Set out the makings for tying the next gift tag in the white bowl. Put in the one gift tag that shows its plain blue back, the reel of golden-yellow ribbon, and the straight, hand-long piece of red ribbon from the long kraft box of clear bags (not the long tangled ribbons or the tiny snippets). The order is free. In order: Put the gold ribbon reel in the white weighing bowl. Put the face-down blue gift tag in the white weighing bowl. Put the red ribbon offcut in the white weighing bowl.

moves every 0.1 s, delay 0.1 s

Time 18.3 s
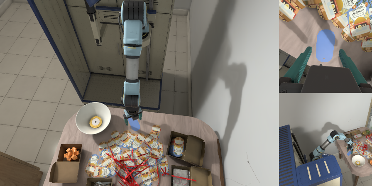C557 R492745359500600500409500458065e496615420

R500508500
R500505500
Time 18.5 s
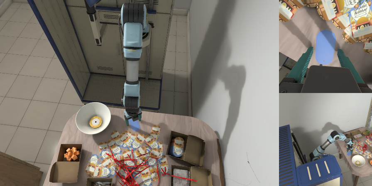C557 R492747359500600500409500458062e496617419

hold
hold
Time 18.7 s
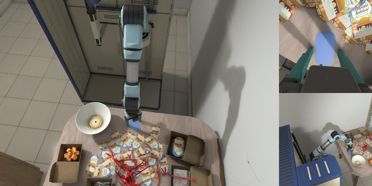C557 R492748359500600500409500458062e496617418

R500500501500500500484
hold
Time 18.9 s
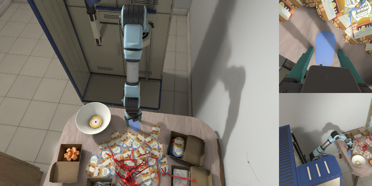C557 R492748359500600500409499458062e496617418

hold
hold
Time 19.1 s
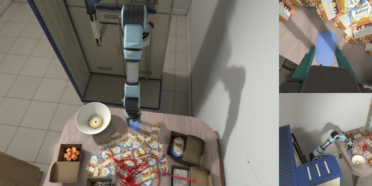C557 R492748359499600500409499458047e496617418

hold
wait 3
R499493500
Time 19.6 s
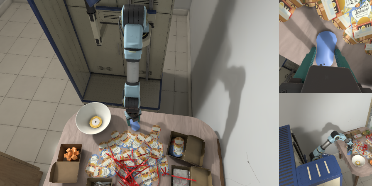C557 R492748359499600500409499458047e496617418

R497484500501501499500
R493471500500503499500
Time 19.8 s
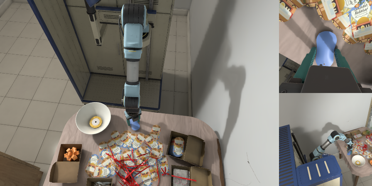C557 R492746359500600500409500458047e496617419

R490461500500505500500
R486456500500505500500
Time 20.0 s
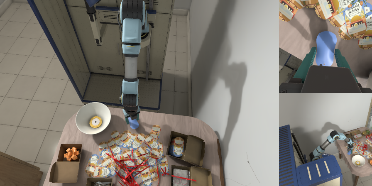C557 R491742359500600500408500460047e495614421

R480457500500505500500
R469464499500506500500
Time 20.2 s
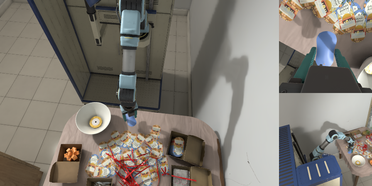C557 R487730359500600500407500464047e494609426

R460473499500506500500
R452483500500506500500
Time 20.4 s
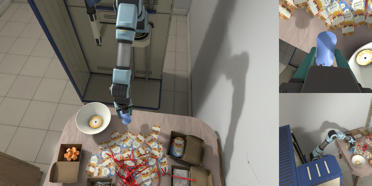C557 R479723359500600500405500469047e492606429

R450491500500506500500
R448496500501506500500
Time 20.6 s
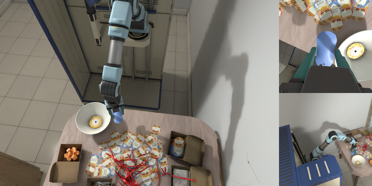C557 R471720359500600500404500472047e487605430

R449498499500505500500
R449500499500505500500
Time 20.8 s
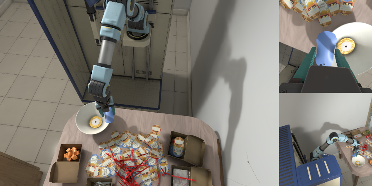C557 R457719358500600500403500478047e482606430

R454503500500505500500
R467513500500505500500
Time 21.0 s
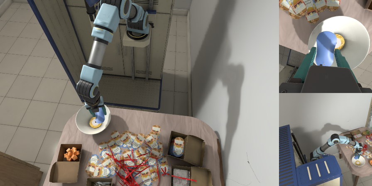C557 R446719358500600500402500481047e477609429

R480520500499504501500
R491519500499503501500
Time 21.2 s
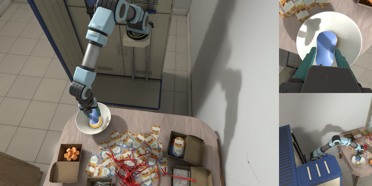C557 R440723358501600501401501485047e473612427

R497514501
R499507500
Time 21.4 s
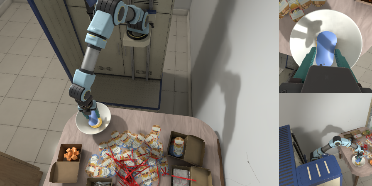C557 R438727358500600500401500487047e472614426

hold
hold
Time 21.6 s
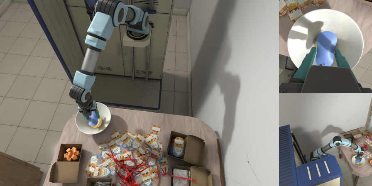C557 R438728358500600500401500487047e471615425

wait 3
R501500501
hold
hold
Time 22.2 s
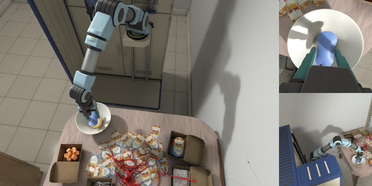C557 R438728358500600500401500487047e471615425

hold
R500506500
R499515500
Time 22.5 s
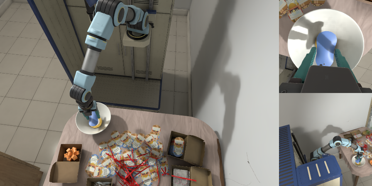C557 R438729358500600500401500487047e471615425

R499522501
R499523501
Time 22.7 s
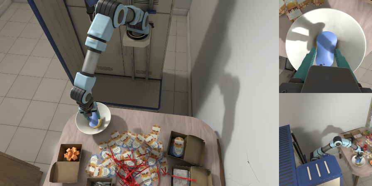C557 R438732358500600500401500487047e471616424

R499521501
R499515500
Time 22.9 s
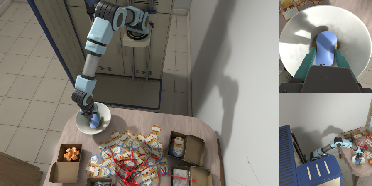C557 R438737358500600500401500487047e470619422

R500507500
hold
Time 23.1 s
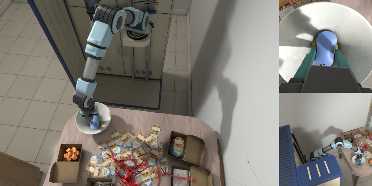C557 R438741358500600500401500487047e469621421

hold
R500499500500500500509
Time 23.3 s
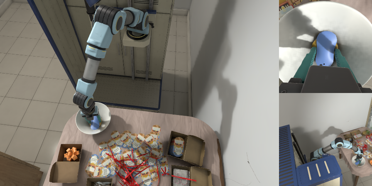C557 R438742358500600500401500487047e469621421

hold
R500499501
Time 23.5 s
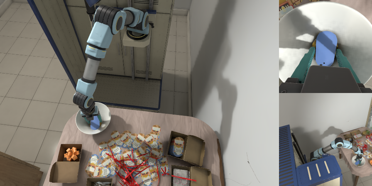C557 R438742358500600500401500487056e469621421

hold
hold
hold
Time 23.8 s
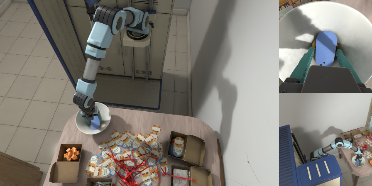C557 R438741358500600500401500487056e469621421

R502491499
R504481497498501500500
R507469495496502500500
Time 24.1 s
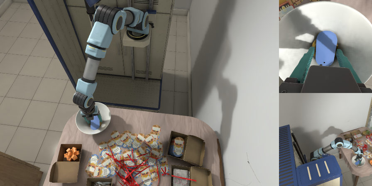C557 R438740358500600500401500487056e470621421

R511461492495502500500
R520460486495503500500
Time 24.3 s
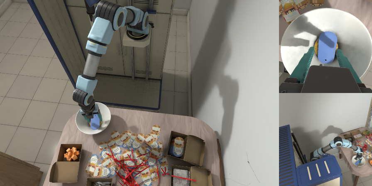C557 R440734357500600497401499488056e471617424

R529465481495503500500
R537475476494503500500
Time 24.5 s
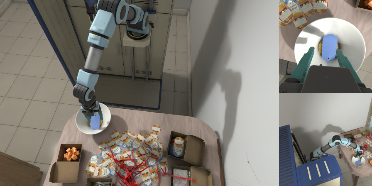C557 R444725354499600493400499490056e474612427

R541484473494503500500
R545492471494503500500
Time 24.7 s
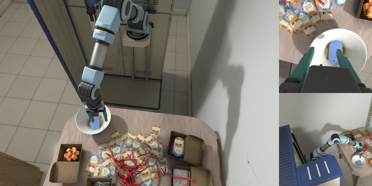C557 R452719349499599488400498493056e479609428

R546496469494503500500
R546499470494503500500
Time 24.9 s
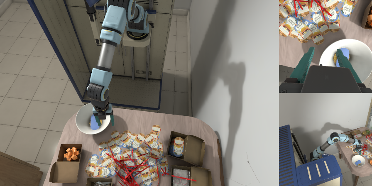C557 R461717342499599484400498495056e485609426

R546500470494503500500
R547499469494503500500
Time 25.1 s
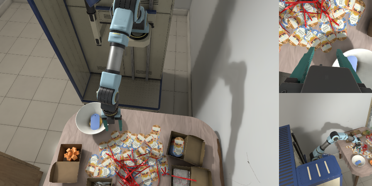C557 R472717335498598480400498497056e490611424

R547499469493503500500
R546499470493503500500
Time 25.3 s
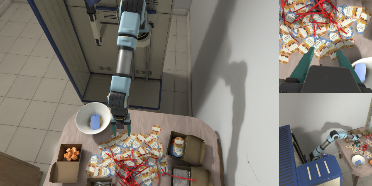C557 R482717328498597475400498500056e496613422

R547499470494503500500
R546499470494503500500
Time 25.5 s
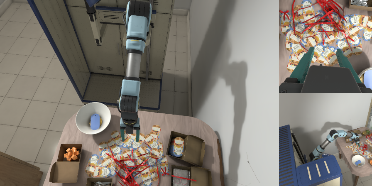C557 R492717321497596471400498502056e502616420

R546499469493503500500
R546498469493503500500
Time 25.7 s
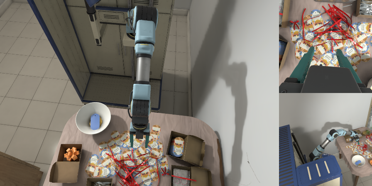C557 R503717315496594467400498505056e509620417

R546499470493503501500
R545499470493503501500
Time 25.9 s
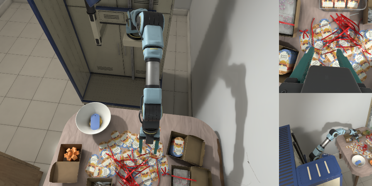C557 R513717307496592462400498507056e515625415

R545499470493503500500
R544500471494503500500
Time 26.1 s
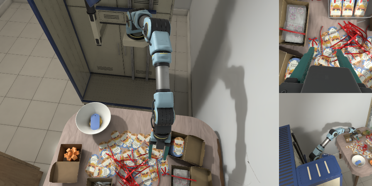C557 R523717301494590458400498510056e522631413

R543502472494503500500
R539506474493502500500
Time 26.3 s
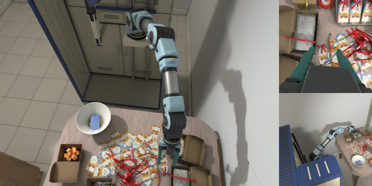C557 R533717294493589454401498512056e527640410

R534510477493502500500
R522518484494502500500
